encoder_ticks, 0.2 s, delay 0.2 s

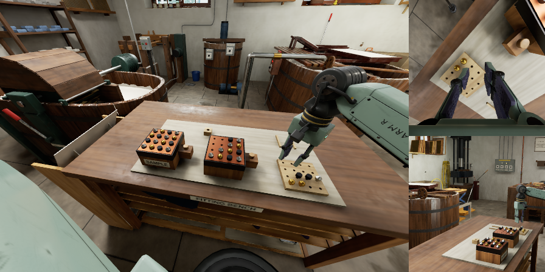R joints 66 108 -69 109 -65 103 -106, 644 -55 135, 0 0 -100, 42 91 0, 32. Torso joints 605. Base. Camera 229 43 485, 66 39 -64, 51 -86 0
2801,3274,1266,3289,1304,3221,842,32,605,0,0,2048

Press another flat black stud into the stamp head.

2840,3216,1199,3266,1217,3192,748,32,606,0,0,2048
